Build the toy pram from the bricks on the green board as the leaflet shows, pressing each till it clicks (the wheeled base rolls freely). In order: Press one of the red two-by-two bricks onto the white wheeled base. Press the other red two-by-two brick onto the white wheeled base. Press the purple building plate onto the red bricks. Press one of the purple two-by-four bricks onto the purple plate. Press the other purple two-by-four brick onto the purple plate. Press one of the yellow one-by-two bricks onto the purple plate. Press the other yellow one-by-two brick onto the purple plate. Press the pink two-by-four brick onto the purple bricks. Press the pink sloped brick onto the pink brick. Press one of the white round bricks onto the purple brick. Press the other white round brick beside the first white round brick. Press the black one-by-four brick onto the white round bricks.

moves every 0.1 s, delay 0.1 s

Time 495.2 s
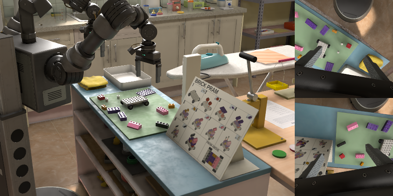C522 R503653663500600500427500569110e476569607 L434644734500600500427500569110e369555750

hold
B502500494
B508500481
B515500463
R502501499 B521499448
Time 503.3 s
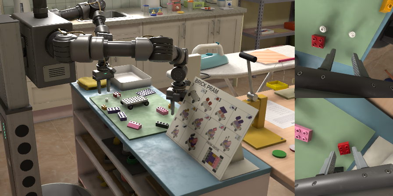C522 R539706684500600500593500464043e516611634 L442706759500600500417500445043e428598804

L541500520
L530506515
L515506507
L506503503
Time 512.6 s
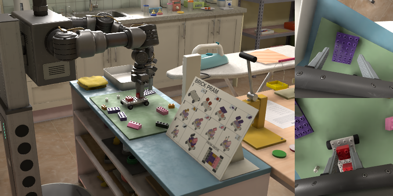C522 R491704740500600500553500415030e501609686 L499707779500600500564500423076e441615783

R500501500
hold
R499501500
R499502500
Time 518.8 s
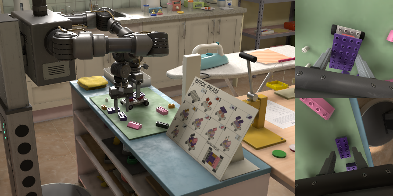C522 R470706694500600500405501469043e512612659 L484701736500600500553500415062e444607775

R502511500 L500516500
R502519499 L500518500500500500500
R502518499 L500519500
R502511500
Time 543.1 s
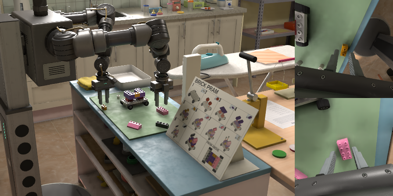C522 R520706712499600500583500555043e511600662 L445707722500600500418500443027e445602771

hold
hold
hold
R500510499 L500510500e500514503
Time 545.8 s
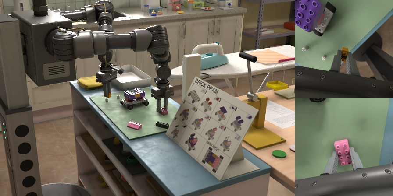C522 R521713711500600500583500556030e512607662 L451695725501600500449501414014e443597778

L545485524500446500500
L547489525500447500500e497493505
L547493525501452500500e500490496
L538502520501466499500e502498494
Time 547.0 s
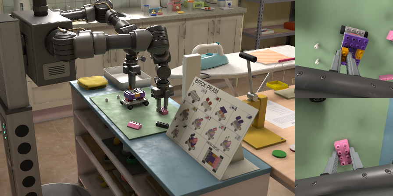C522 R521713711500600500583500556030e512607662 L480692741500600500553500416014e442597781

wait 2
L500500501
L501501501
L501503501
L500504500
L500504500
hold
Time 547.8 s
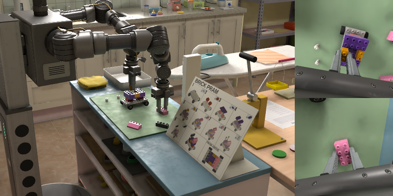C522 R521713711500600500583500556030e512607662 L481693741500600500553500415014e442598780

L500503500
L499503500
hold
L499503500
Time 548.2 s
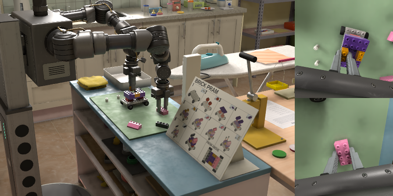C522 R521713711500600500583500556030e512607662 L481694741500600500553500416014e442598780

hold
hold
hold
L499498500
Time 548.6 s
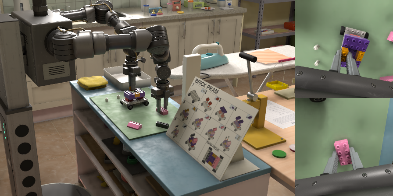C522 R520713711500600500583500556030e512607662 L481694741500600500553500415014e442598780

L499494500
L500493500
hold
hold
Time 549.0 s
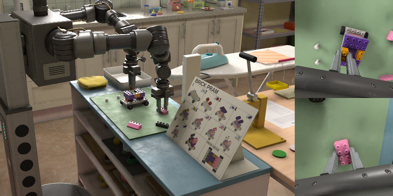C522 R521713711500600500583500556030e512607662 L481692741500600500553500415014e442597781

hold
hold
L500503500
L499505500
L499505500
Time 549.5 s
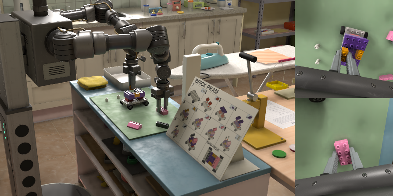C522 R521713711500600500583500556030e512607662 L481692741500600500553500415014e442597781

L500503500
L500503500
L500503499
hold
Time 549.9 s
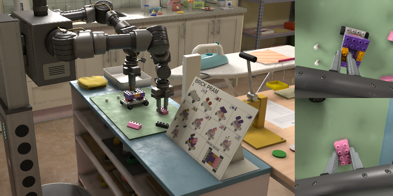C522 R521713711500600500583500556030e512607662 L481694741500600500553500415014e442599781

L500501500
hold
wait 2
L499504500
L499508500
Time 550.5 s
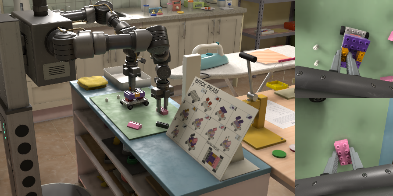C522 R521713711500600500583500556030e512607662 L481695741500600500553500415014e442599780

L500508500
L500505500
L500503500
L500503500
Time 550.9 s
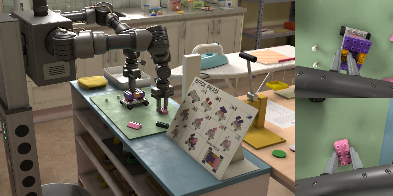C522 R521713711500600500583500556030e512607662 L481697741500600500553500416014e442601780

L500504500
L500506500
L500508500
L500508500
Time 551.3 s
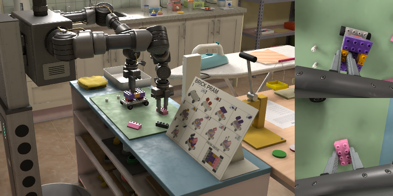C522 R520713711500600500583500556030e512607662 L481698741500600500553500415014e442602780

hold
hold
L500504500
L500502500
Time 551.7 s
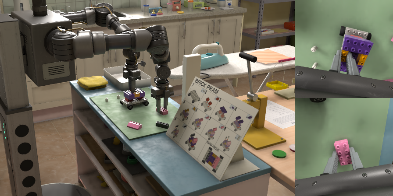C522 R520713711500600500583500556030e512607662 L480699741500600500553500415014e442602780

hold
hold
hold
L500500500500500500513
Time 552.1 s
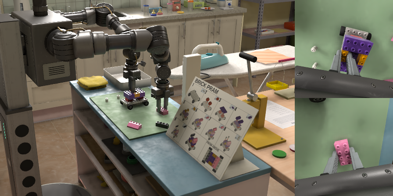C522 R521713711500600500583500556030e512607662 L481699741500600500553500415014e442602780

hold
L500499500
hold
hold
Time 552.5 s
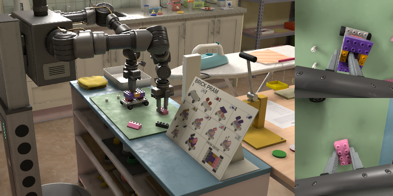C522 R521713711500600500583500556030e512607662 L481699741500600500553500415027e442602780

R500498500 L500498500
R500488500 L500489501
R498475501 L500478503500501500500
R490461504 L500467513500503500500
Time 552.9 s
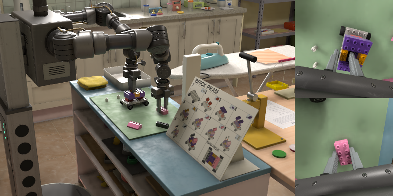C522 R521712711500600500583500556030e512606661 L481697741500600500553500415027e442601780

R480453510 L499463526500506500500
R465459518499501500500 L499476543500508500500
R452472524499501500500 L500495555500510500500e483489531
R445483527499501500500 L500509562500511501500e483498531
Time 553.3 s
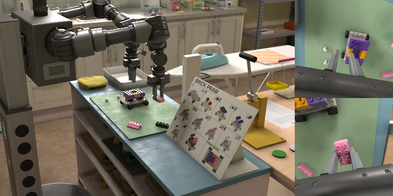C522 R513695714500600501583500555030e511595662 L481685750500600500547500412027e438592788

R443489528500501500500 L501513563500511500500e484503529
R443492528500501500500 L500514559500510500500e485505526
R446493526500501501500 L500513554500508500500
R456498521500501501500 L500511545500506500500
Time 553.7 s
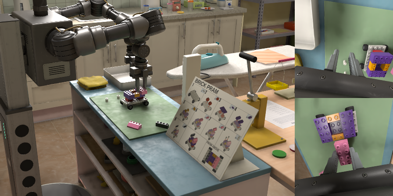C522 R491690725501600500584499554030e506591674 L481689775500600500534500406027e431592799

R469504514 L500508533
R484508507 L500504518
R495508502
R500505500
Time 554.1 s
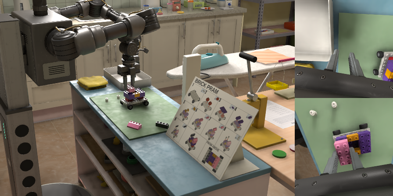C522 R477691732500600500584500554030e501593683 L480693789499600499528500404027e428594804

R500503499
hold
L500500500
hold
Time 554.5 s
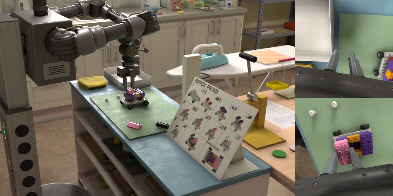C522 R477692732500600500585500553030e501594684 L480692789500600500529500404027e428594804

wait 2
R500500500
R500501500
hold
R500501500
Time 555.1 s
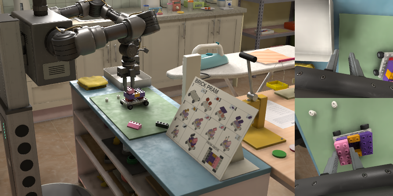C522 R477692732500600500585500553030e501594684 L480692789500600500529500404027e428594804

R500501500e499497501
R500501500
R500501500 L500500500
R500502500
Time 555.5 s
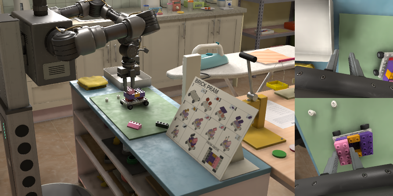C522 R477693732500600500585500553030e501594684 L480692789500600500529500404027e428594804

R500505500
R500508499
R500511499
R500514499
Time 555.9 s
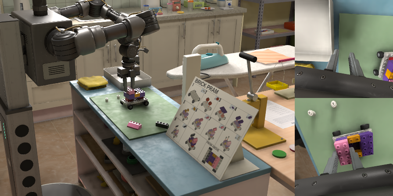C522 R477693732500600500585500553030e501594684 L480692789500600500529500404027e428594804

R500515500
R500515500
R500516499
hold
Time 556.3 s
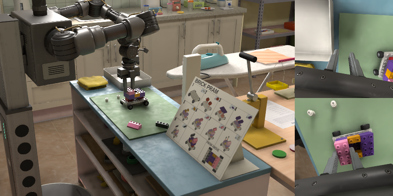C522 R477694732500600500585500553030e501595684 L480692789500600500529500404027e428594804

R501510500
R500505500
R500503500
hold
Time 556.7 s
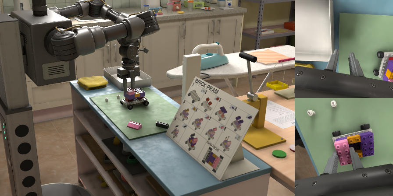C522 R477694732500600500585500553030e501595684 L480693789500600500529500404027e428594804

hold
hold
hold
hold
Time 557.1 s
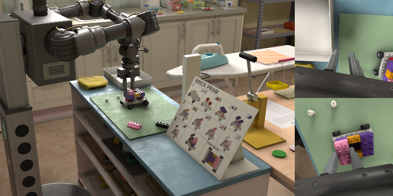C522 R477694732500600500585500553030e501595684 L480692789500600500529500404027e428594804

R500502500500500500540
R500501499500500500540
R500501500500500500540
R500498499500500500532
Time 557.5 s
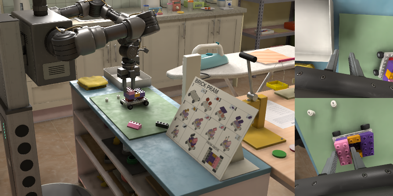C522 R477694732500600500585500553043e501595684 L480692789500600500529500404027e428594804

R500488497
R501479492500502500500
R503478476500510500500
R505486458500518500500
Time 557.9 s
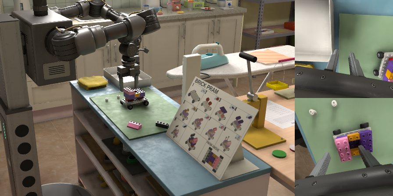C522 R477690730500600500585500553075e502592682 L480692789500600500529500404027e428594804

R508500444500526500500
R509512440500531500500
R509519439499535501500e518514450
R508520440499537500500e515515450
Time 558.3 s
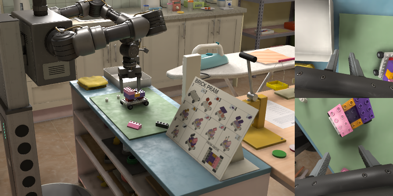C522 R480689711500600501597500523075e509592665 L480692789500600500529500404027e428594804

R507521440500537500500e512516447
R507521439500536500500
R508521441500531500500
R508522445499526500500
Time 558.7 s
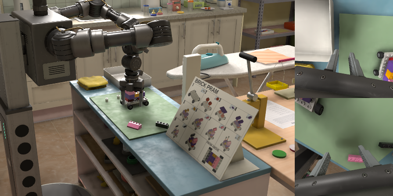C522 R484697687500600501596500472075e515598643 L480692789500600500529500404027e428594804

R506522458499518500500
R503520473500510500500
R501512488500504500500
hold
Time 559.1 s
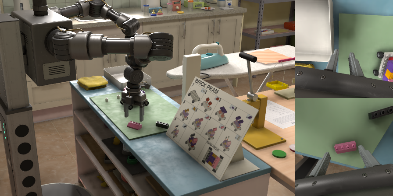C522 R486706669500600500585500447075e515606625 L480692789500600500529500404027e428594804

hold
hold
R500500500
R500506500
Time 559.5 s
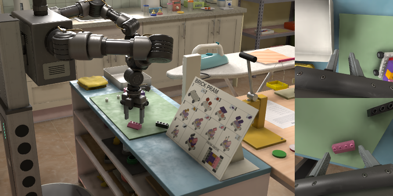C522 R486707668500600500584500446075e515607624 L480693789500600500529500404027e428594804

R500517500
R500521500
R500516500
R500508501
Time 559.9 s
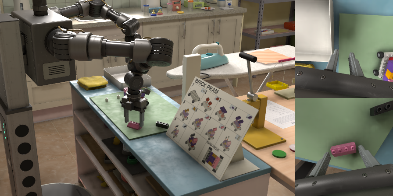C522 R486712668500600500584500446075e515611624 L480692789500600500529500404027e428594804

hold
hold
hold
R500500500500500500475
hold
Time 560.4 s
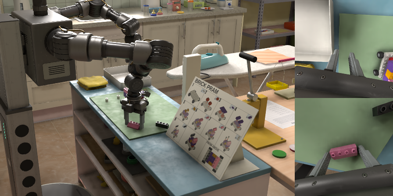C522 R486714668500600500584500446075e515613624 L480692789500600500529500404027e428594804

hold
hold
hold
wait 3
R499490507500501500500
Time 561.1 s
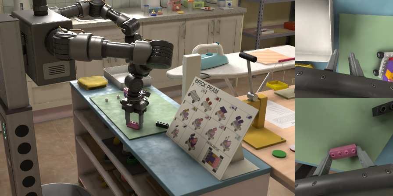C522 R486714668500600500584500446063e515613624 L480693789500600500529500404027e428594804

R498480516500502500500e503482518
R495472532500504500500e503476536
R493470545500507500500e501474549
R492468554499510500500
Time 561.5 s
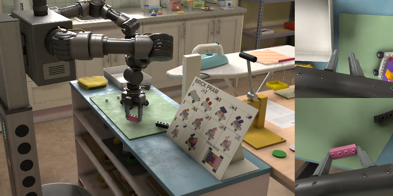C522 R485706677500600500582500442063e516608631 L480692789500600500529500404027e428594804

R493468557500512500500
R493469558500513500500
R492470558500514500500
R491469559500514500500
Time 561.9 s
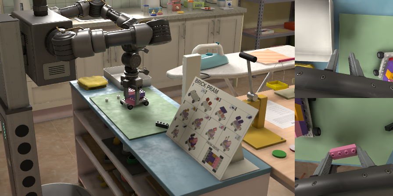C522 R482693700500600500571500429063e513597653 L480692789500600500529500404027e428594804

R491470558500513500500
R492475558500511500500e480482545
R493484554501510500500e479488542
R494501540501507500500e485502532
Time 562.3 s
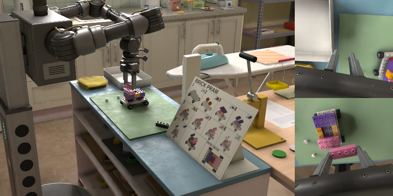C522 R478682723500600499558500418063e506589672 L480692789500600500529500404027e428594804

R497516523
R500519508
R501513501
R500507499
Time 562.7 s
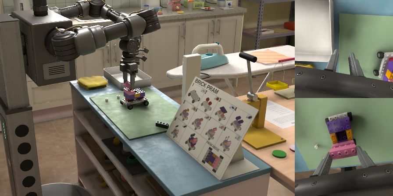C522 R477687732499600500554500416063e502592682 L480693789500600500529500404027e428594804

R499503500500501499500
hold
R500500500500500500500
hold
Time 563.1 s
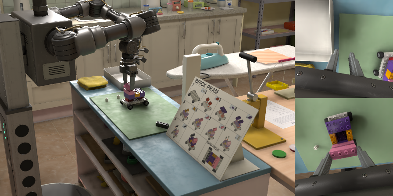C522 R477688732500600500553500415063e502594683 L480692789500600500529500404027e428594804

hold
hold
hold
hold
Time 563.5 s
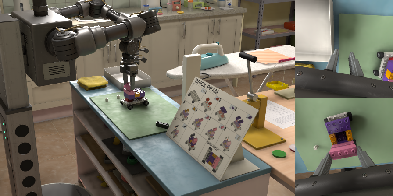C522 R477688732500600500553500415063e502594682 L480693789500600500529500404027e428594804

R500501500
R500502500
hold
R499501500
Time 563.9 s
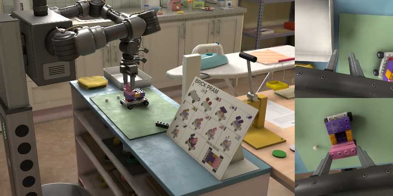C522 R477689732500600500553500415063e502594682 L480693789500600500529500404027e428594804

R499502500
R500505500
R500508500
R500511500
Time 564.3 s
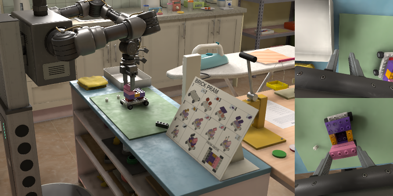C522 R477689732500600500553500415063e502594682 L480692789500600500529500404027e428594804

R500514500
R500515500
R501501501
hold
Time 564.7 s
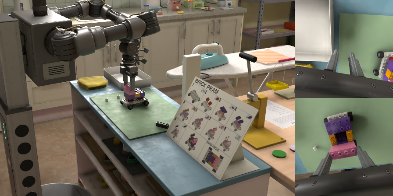C522 R477690732500600500553500415063e502595683 L480692789500600500529500404027e428594804

hold
hold
hold
R500501500
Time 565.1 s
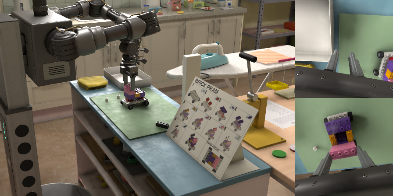C522 R477690732500600500553500415063e502595683 L480692789500600500529500404027e428594804

hold
R500501500500500500513
hold
hold
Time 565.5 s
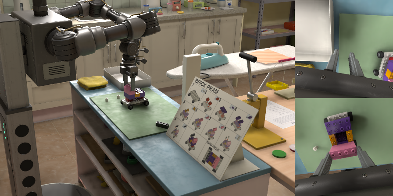C522 R477690732500600500553500415064e502595683 L480692789500600500529500404027e428594804

hold
hold
hold
R500494500
R499483500
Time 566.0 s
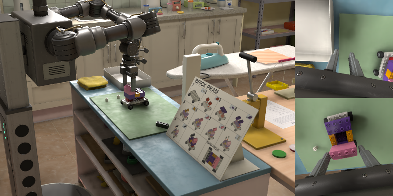C522 R477690732500600500553500415076e502595683 L480692789500600500529500404027e428594804

R492473504500498500500
R479468510500496500500e486470512
R465479517500494500500e477472525
R454501522500492499500
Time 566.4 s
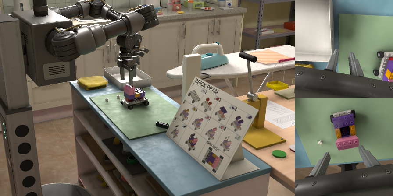C522 R472680734500600500556500417076e500588684 L481692789499600500529500404027e428594804

R450521523500490500500
R451532523500490500500
R459540520500491501500
R468547515501492500500
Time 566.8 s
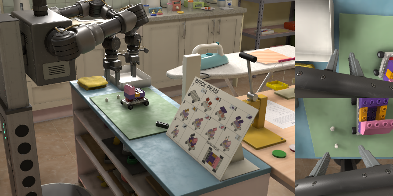C522 R453688743500600500567500425076e488590699 L480693790500600500529500404027e428594804

R480546509501494500500
R490539504501496500500
R497526501500498500500
R499512500500499500500
